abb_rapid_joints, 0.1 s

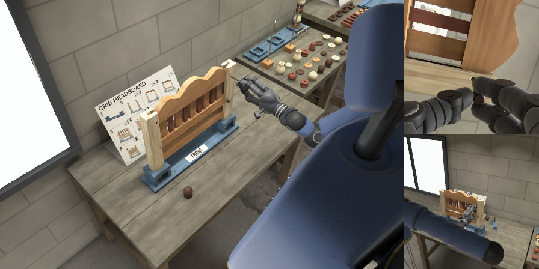R joints 51 71 -105 133 68 -24 29, 691 -320 1044, 98 18 9, -12 14 98, 0, tips 0 -9 176, 15 11 178, -15 11 178. Torso joints 732. Base. Camera -76 416 1889, 55 -39 -74, -57 -82 1
MoveAbsJ [51.4,71.1,-105.1,132.9,67.7,-23.7,29.2], vmax, fine, tool0;
g_MoveTo 0.0;
Set_thumb [0.0,-9.0,176.4];
Set_index [15.2,11.0,178.1];
Set_middle [-15.2,10.7,178.3];
Set_torso [732.0];
Set_base [0.0,0.0,0.0];

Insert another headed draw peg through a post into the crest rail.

MoveAbsJ [51.0,70.6,-104.6,132.7,68.3,-23.8,32.6], vmax, fine, tool0;
Set_thumb [0.0,-6.0,175.3];
Set_index [15.2,9.1,177.8];
Set_middle [-15.2,9.1,177.6];
Set_base [-0.1,0.0,0.0];
